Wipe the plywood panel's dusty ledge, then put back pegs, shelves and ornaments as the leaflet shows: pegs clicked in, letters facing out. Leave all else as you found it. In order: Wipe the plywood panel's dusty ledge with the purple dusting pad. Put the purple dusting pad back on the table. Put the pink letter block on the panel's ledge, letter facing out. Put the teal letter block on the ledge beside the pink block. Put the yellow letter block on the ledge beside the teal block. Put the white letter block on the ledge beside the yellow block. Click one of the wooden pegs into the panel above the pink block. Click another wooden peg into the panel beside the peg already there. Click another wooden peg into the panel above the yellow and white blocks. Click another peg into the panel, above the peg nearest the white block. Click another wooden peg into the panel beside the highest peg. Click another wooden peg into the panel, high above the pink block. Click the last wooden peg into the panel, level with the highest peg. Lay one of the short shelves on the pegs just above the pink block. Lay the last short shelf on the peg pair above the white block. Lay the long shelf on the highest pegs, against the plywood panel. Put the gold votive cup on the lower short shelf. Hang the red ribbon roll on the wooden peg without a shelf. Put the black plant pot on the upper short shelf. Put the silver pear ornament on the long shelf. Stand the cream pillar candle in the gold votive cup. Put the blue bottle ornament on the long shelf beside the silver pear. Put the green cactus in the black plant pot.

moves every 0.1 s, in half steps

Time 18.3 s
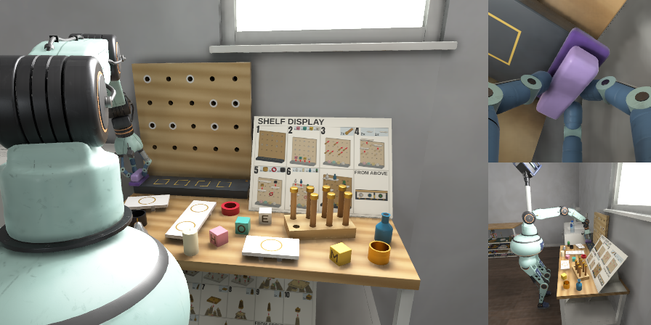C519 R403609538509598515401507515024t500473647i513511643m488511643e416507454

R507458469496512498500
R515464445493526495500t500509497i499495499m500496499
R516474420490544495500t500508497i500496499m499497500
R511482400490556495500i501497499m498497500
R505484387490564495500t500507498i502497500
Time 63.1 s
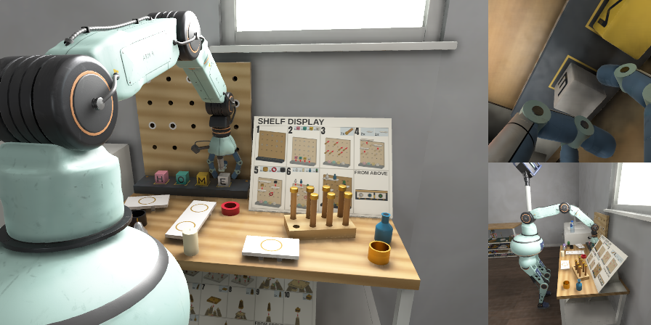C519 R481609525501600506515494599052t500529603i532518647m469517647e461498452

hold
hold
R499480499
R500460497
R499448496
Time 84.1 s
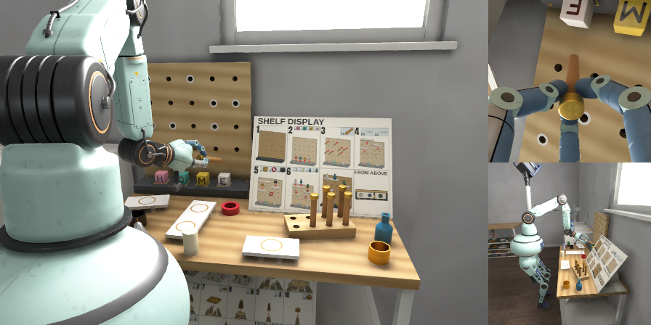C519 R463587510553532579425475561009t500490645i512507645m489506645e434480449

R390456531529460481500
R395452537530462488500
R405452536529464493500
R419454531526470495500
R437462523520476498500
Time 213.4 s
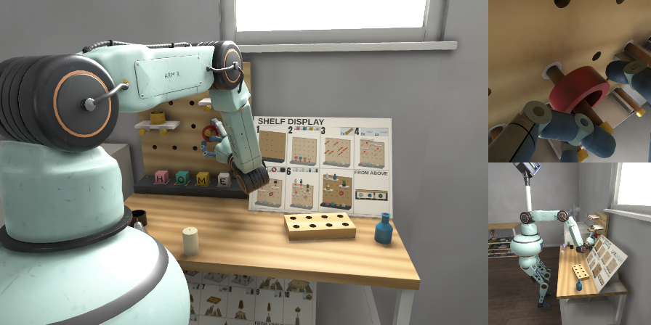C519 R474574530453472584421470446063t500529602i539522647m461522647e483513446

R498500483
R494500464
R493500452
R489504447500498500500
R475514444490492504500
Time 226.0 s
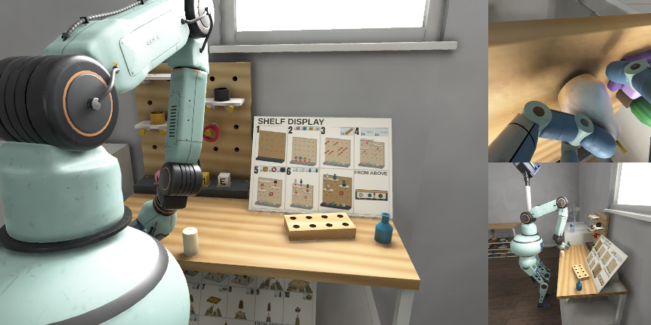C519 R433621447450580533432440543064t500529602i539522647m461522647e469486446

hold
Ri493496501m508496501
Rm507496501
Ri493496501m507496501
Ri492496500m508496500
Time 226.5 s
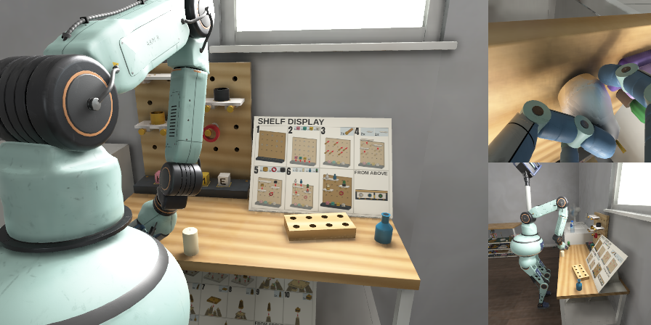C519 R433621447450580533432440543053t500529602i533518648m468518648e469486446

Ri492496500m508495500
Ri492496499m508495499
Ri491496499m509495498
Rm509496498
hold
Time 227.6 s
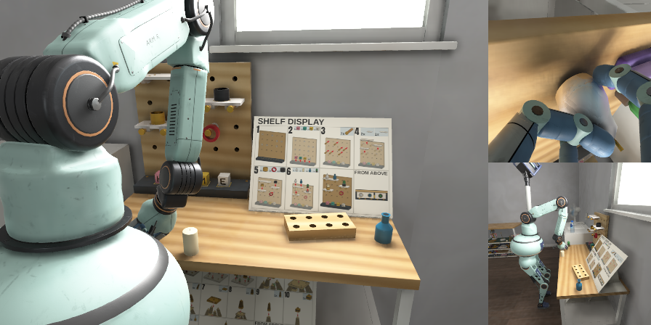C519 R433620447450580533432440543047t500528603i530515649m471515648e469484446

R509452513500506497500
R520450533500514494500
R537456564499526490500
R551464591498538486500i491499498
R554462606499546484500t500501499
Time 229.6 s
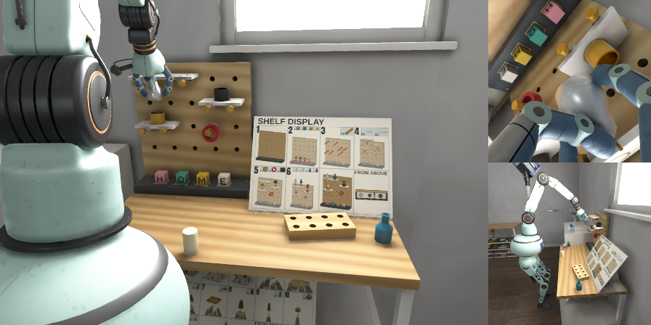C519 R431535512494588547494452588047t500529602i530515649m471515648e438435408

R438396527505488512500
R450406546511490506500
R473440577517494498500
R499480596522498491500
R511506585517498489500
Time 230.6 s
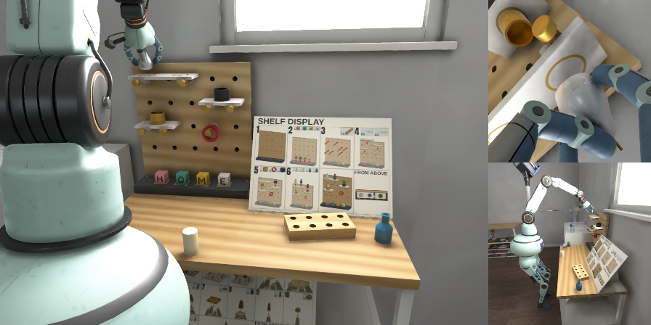C519 R422517536492579560486439578047t500529602i530515649m471515648e435440416

R500510506
R500518511
R501522513
R500520508
R500512503
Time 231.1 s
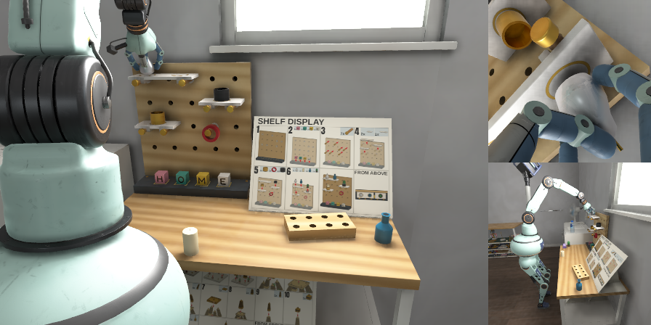C519 R422522538492579560487439578047t500529602i530515649m471515648e435442419

R500504500
hold
hold
R500500500499500501500i506504500m492504500
Ri508505500
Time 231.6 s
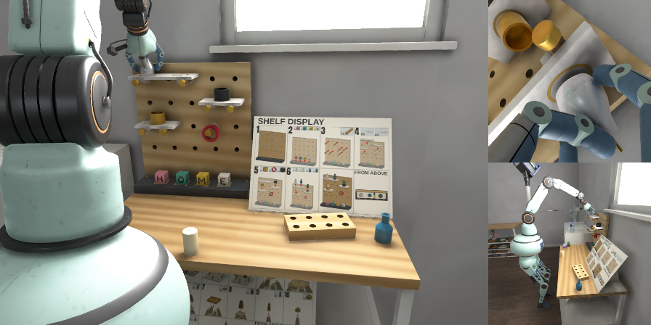C519 R422522538492579560487439578051t500529602i532516649m468516648e435442419

Ri509505500m492505500
Ri505503499m494504499
Ri500501499m499502499
Rm501501499
Ri498500499m502500499
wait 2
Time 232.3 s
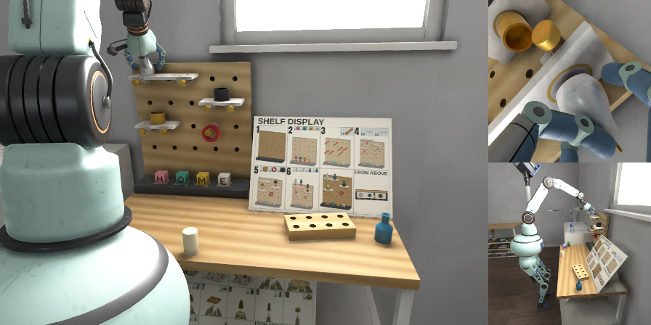C519 R422522538492579560487439578058t500529602i536520647m464520647e435442419

R502484487
R504468475i500501500
R506458468
R502462463499502501500
R486490453490508512500
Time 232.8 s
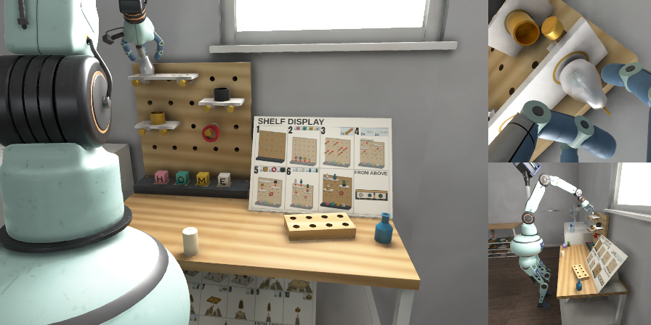C519 R423514530491580560489440579058t500529602i535521647m464520647e436437412

R468528442479518525500
R451564441475526534500
R441588448471532540500
R436604463474538543500
R437612479480544540500
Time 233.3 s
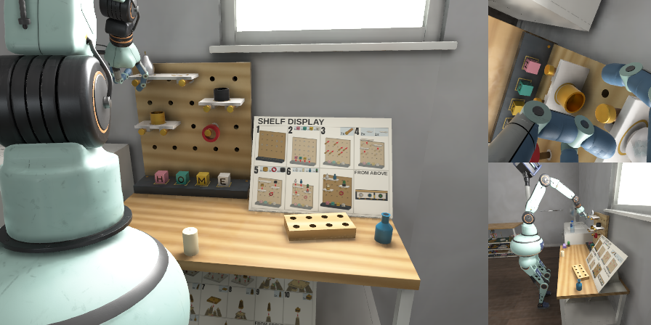C519 R408535517478586546531462587058t500529602i535521647m464520647e434438412

R448616494490550536500
R460620504497554532500
R479628503499560525500
R496628496498562518500
R512624481500562508500
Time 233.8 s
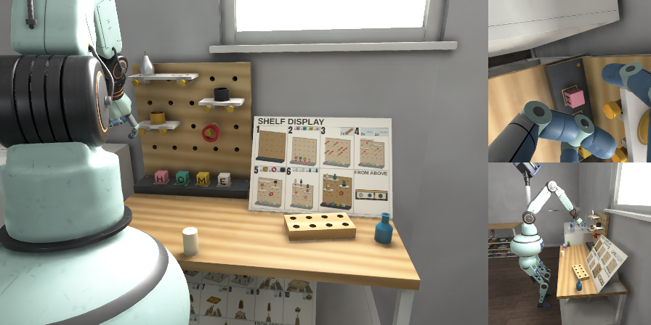C519 R401569516484583554579478558058t500529602i535521647m464520647e427449426

R527620467499560501500
R540614452496556493500
R549606441498554486500
R555594430499550482500
R558586422498544477500
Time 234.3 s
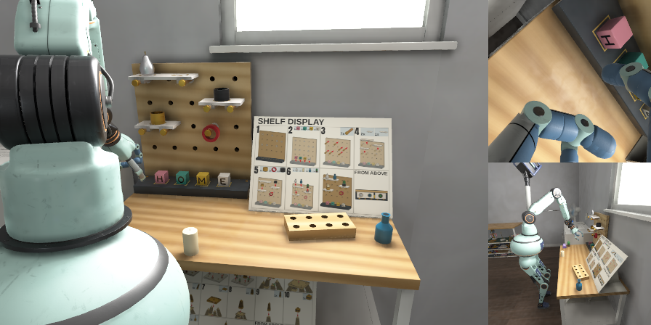C519 R414597501518584552595471514058t500529602i535521647m464520647e417463437

R563574415497542473500
R566562409497540470500
R568550402496536466500
R568540399496530463500
R565528397494526462500
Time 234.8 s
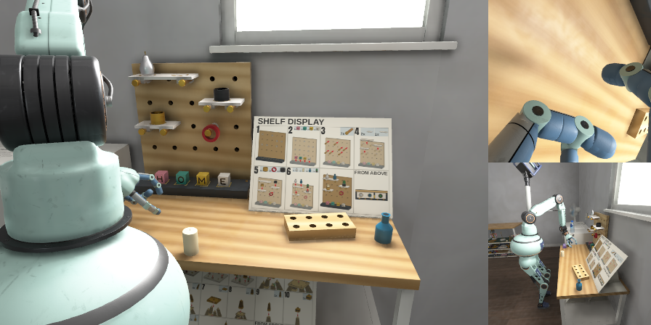C519 R433611475556574537582445485058t500529602i535521647m464520647e407477442

R565518394493522457500
R562508391491516454500
R560498388486510450500
R554488393484504447500
R549480397481500447500
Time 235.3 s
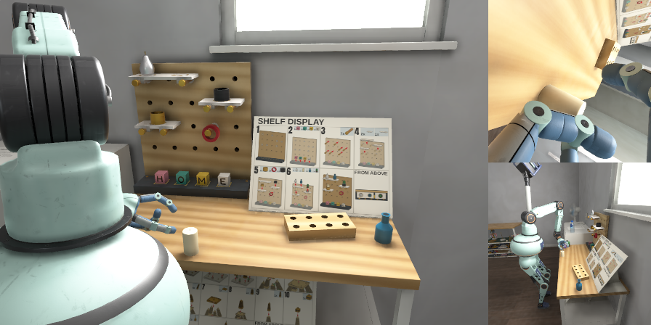C519 R450610445586545524549414486058t500529602i535521647m464520647e396494443

R537478422485496457500
R525482450488496470500
R512490475492498483500
hold
hold
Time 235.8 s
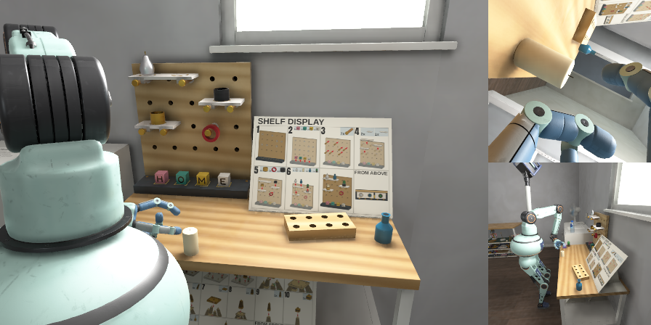C519 R455606436592530524532406494058t500529602i535521647m464520647e389503442

hold
R510514502
R518526505
R525530507
R525532507
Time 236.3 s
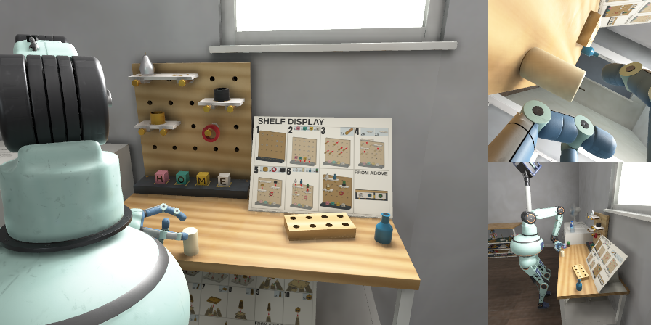C519 R459612437593530523532405494058t500529602i535521647m464520647e393508445

R524530505
R521524505
R513516505
hold
hold
hold
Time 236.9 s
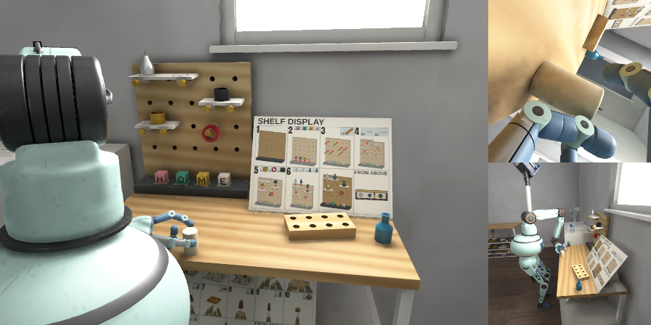C519 R462616438592530524532406494058t500529602i535521647m464520647e397514448

Ri492495500m508496500
Ri495497502m505498502
Ri495497502m505498502
Ri494497501m505497501
Ri492495499m507496500
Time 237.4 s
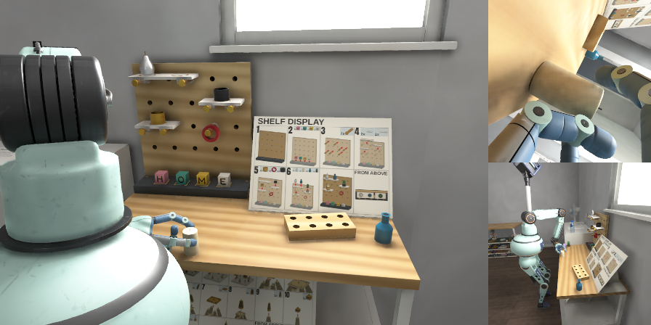C519 R462616438592530524532406494049t500529602i529517649m470518649e397514448

Ri492495499m508495499
Ri492495499m508496499
Ri492496499m507496499
Ri491496498m507496499
Rm508495499
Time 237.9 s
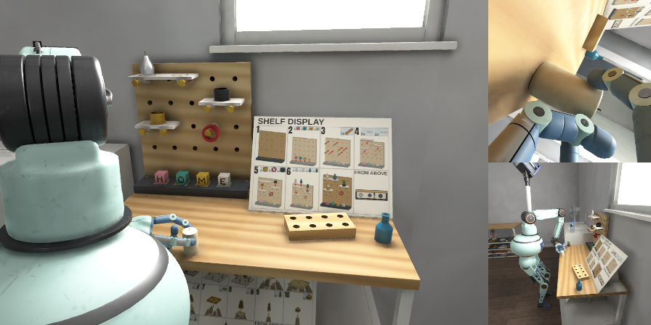C519 R462616438592530524532406494040t500529602i524513649m476514649e397514448

hold
Rm508496498
R500498500
R500480500
R499460501
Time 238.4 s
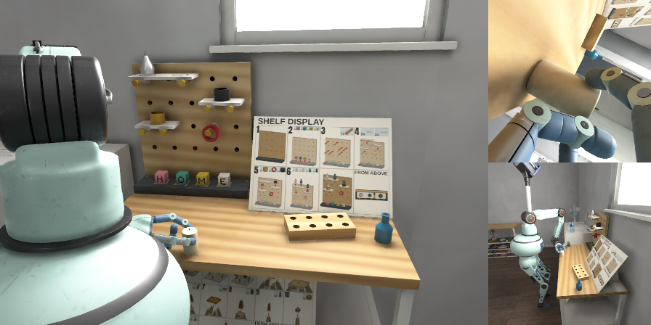C519 R462614438592530524532406494039t500529602i524511649m476511649e397512448

R491448517500496503500
R483446538500492506500
R467458571500484508500
R451470600498478510500
R443472612498474510500
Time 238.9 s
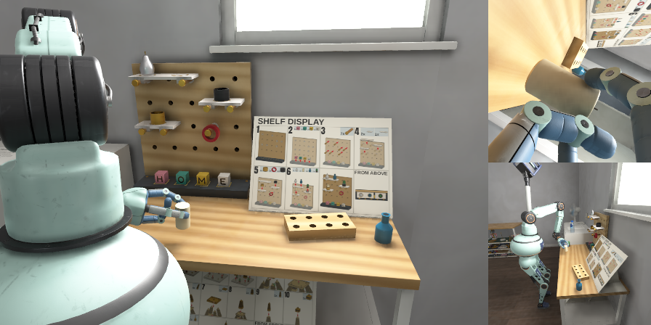C519 R455603453587536533539408499039t500529602i524511649m475511649e399494445

R442466614501472510500
R445458611501470507500
R443452609503470506500
R443444607504470502500
R443436604506470500500
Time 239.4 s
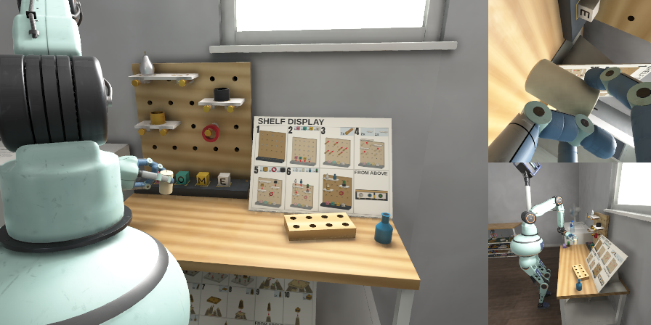C519 R439591483573540555543410509038t500529602i524511649m475511649e402480441

R448430597504472499500
R448422594506472497500
R451418589509472495500
R451414583509472492500
R454408577507474490500
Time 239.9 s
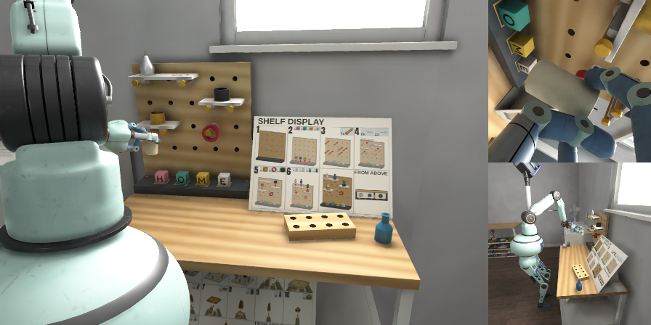C519 R425569509559534574536408514038t500529602i523511649m475511649e406467436

R457404575509476489500
R463402575506476489500
R472408572502478490500
R489434559495484491500
R502462547492490494500
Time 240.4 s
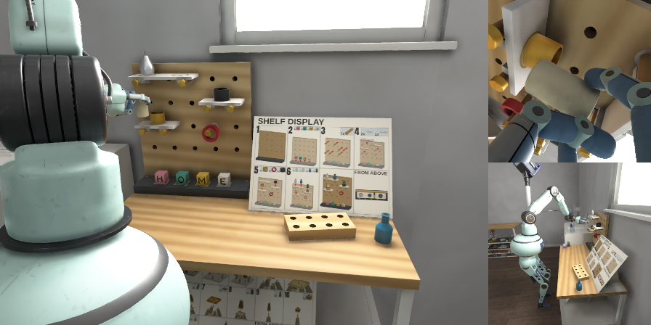C519 R416546528546528584524405518039t500529602i523511649m475511649e411458430

R506484527493494498500
R502496509497498500500
hold
hold
hold
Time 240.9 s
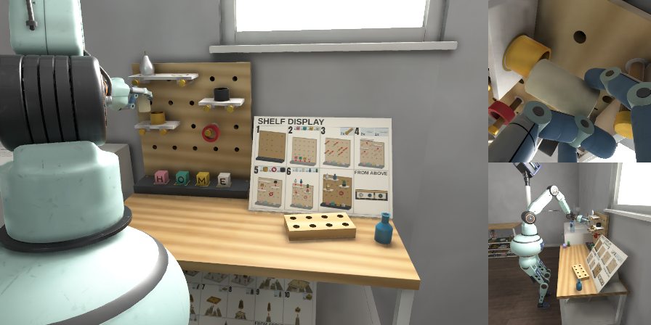C519 R417544531545530584523405521038t500529602i523511649m475511649e413457430

hold
R507498510
R516494520500500497500
R522496526
R523500525
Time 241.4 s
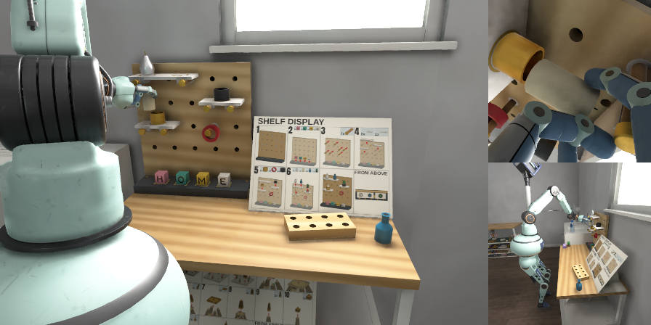C519 R421543536545529584522405521038t500529602i523511649m475511649e414458432

R523504525
R523508522
R518516516
R509526510
R504532504
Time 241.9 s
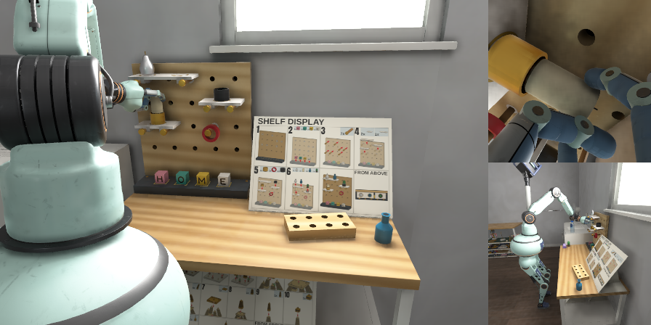C519 R425548540545529584522405521038t500529602i523511649m475511649e417462435

R503534500
R501532499
R500528500
R500518500
hold
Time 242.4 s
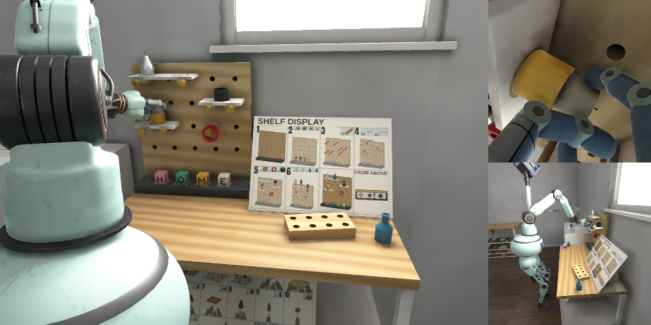C519 R425554540545529584522405521038t500529602i523511649m475511649e416467439

R500500500
hold
Ri507504500m493504500
hold
hold
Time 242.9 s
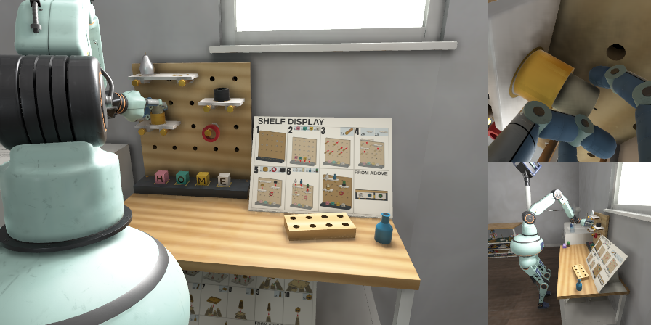C519 R425554540545529584522405521046t500529602i528514649m470514649e416467439

Ri506504499m494504499
Ri505505499m496504499
Rm496505498
Ri504504499
Rm498503499
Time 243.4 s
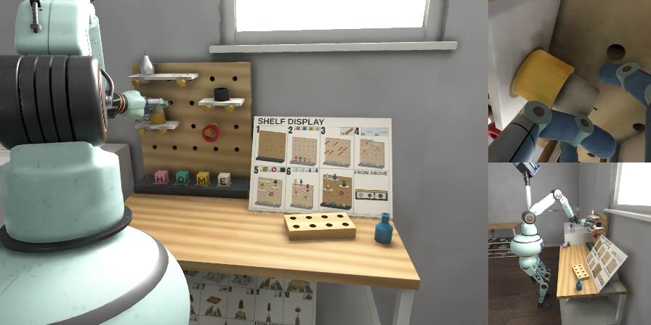C519 R425554540545529584522405521056t500529602i535519647m465519647e416467439

hold
hold
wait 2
R495484488
R487468477
R483458470
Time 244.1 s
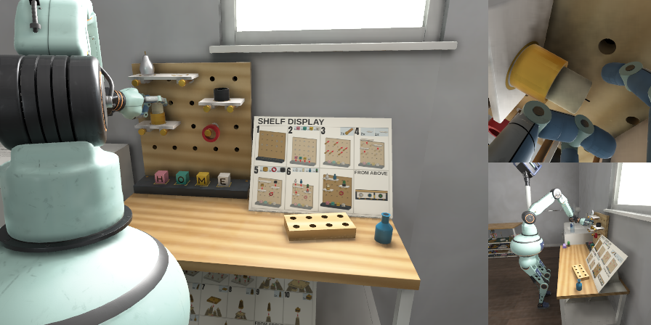C519 R424551538545529584522405521058t500529602i536520647m464520647e415463436

R484462465499502501500
R499480460494506503500
R519506455491510502500
R542532448487518504500
R560552442483526505500
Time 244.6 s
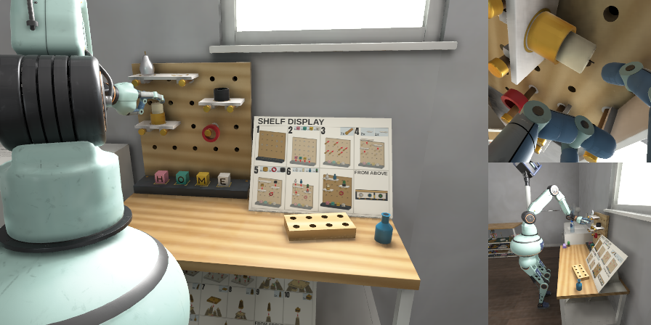C519 R427549526550535579526407525058t500529602i536520647m464520647e416456431

R576558438484530506500
R590556439487534507500
R606546446491538505500
R616536455497538506500
R622526464500538506500
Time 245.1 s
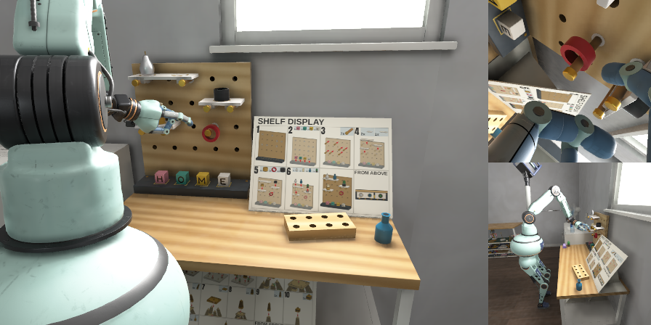C519 R453563510569545557539411523058t500529602i536520647m464520647e422459434

R624522473503536503500
R624526478501530501500
R624534478498524504500
R618544478495518507500
R616554475493514507500
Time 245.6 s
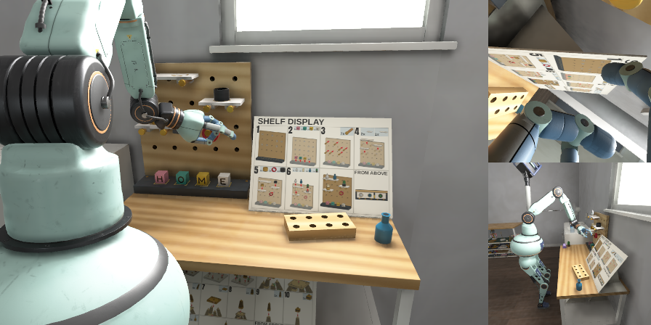C519 R487572503579549537548413513058t500529602i536520647m464520647e438464440

R611560473491510508500
R612562468490508509500
R609560462491508511500
R609556456492508512500
R610552451494510511500
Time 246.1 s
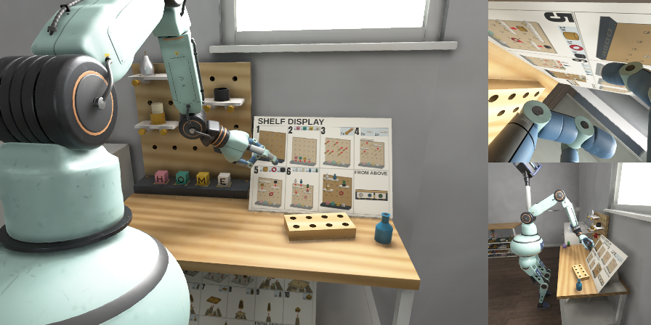C519 R517588493577558525556419515058t500529602i536520647m464520647e458472443

R608548444495512510500
R605544436495512510500
R603540432497512508500
R601536426498514507500
R599536422498514507500
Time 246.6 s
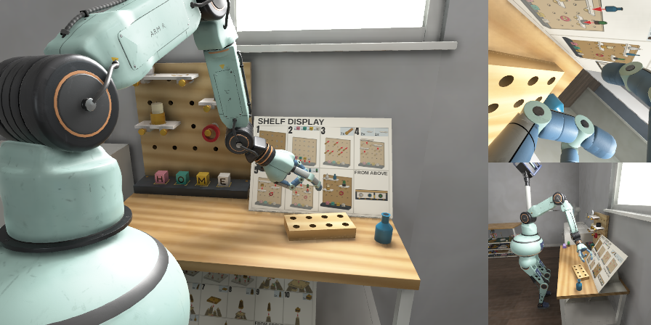C519 R545600475574566514565424511058t500529602i536520647m464520647e479479439

R595534418498514507500
R593530415497514506500
R591524416497512506500
R581522420498508504500
R565514438499504501500
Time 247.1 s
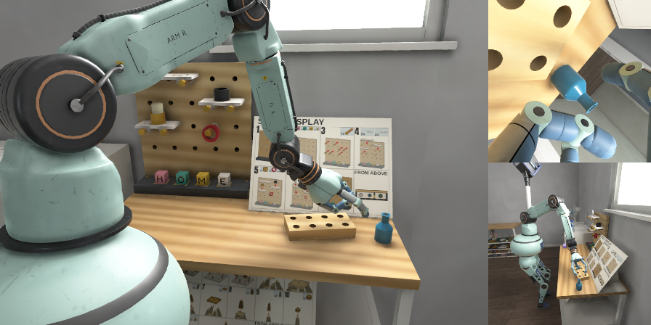C519 R570608453571570504570428505058t500529602i536520647m464520647e497485428

R543508458
R522502480500502500500
hold
hold
hold
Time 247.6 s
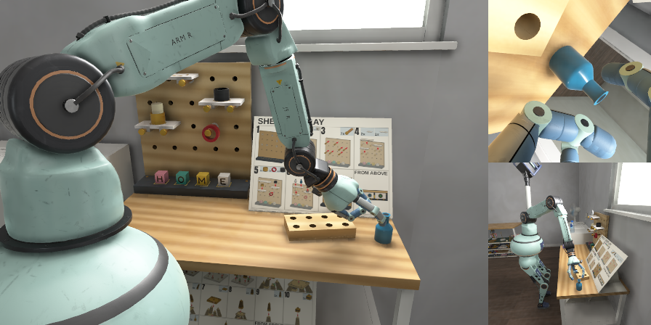C519 R576609447571570503570429504058t500529602i536520647m464520647e501486425

R510512502
R520524501
R525532501
R527530503
R525528501
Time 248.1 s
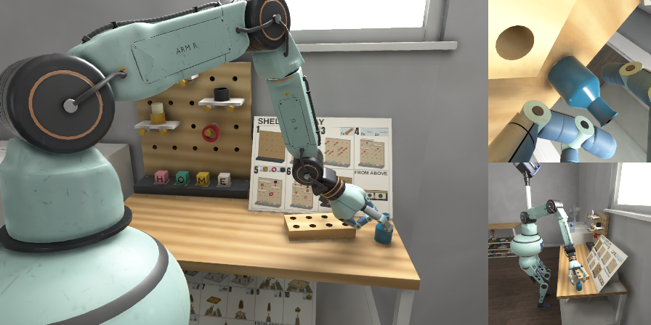C519 R582616447571570503570429504058t500529602i536520647m464520647e504493425

R520524501
R511514500
hold
hold
hold
Ri494497501m507496501
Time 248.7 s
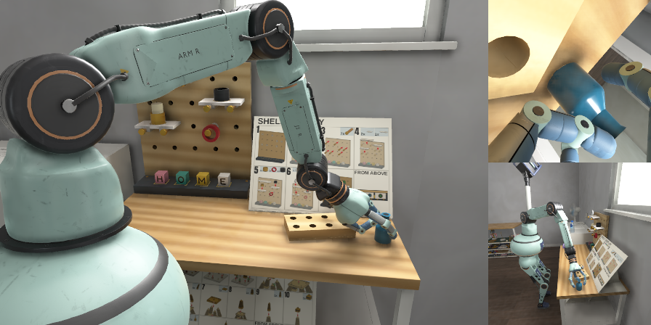C519 R584618447571570503570429504058t500529602i536520647m464520647e506497425

Rm506497501
Ri494497501m506497501
Ri493496500m507496500
Ri493496500m507496500
Ri492496499m508495499
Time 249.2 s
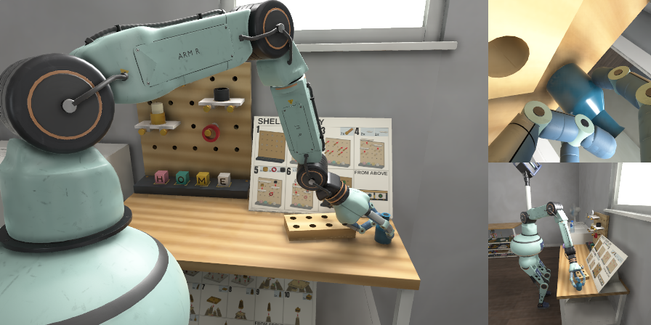C519 R584618447571570503570429504044t500529602i527515648m473515649e506497425

Ri492496499m508495499
Ri491496498m509495498
R500502500m508496498
Rm508497498
hold
Ri492498499
R500500500
R500482500
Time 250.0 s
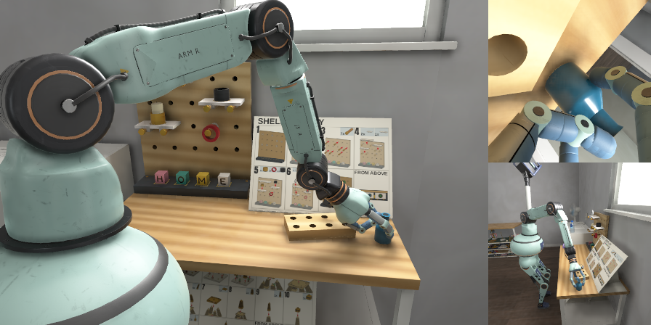C519 R584618447571570503570429504043t500529602i527514649m474513649e506496425

R499462501
R497444508
R494434520500498497500
R487424548499496493500
R477418573499494490500
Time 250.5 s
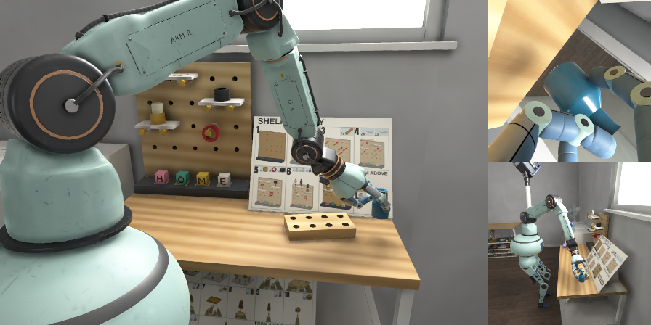C519 R582600455574568505567426506042t500529602i526513649m474512649e501485425

R468416586502494490500
R461418588502494490500
R454420586500494492500
R448420586500492492500
R443422583502492493500
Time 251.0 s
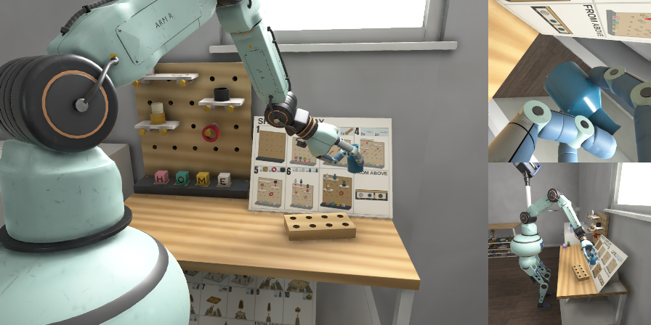C519 R570578478578561511560421510042t500529602i526513649m474512649e487473430

R437426580503494494500
R432426574502494496500
R425426572502494496500
R422428566500494497500
R420430563501492499500
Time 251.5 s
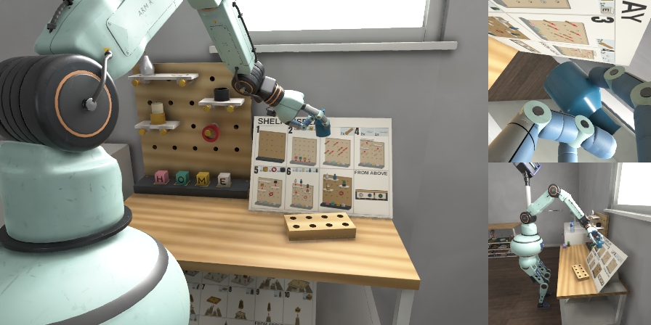C519 R550558498580558516557419512042t500529602i527513649m474512649e471463432

R414430560501492499500
R411430554500492500500
R407432550501490501500
R405432547501490501500
R402434541499488501500
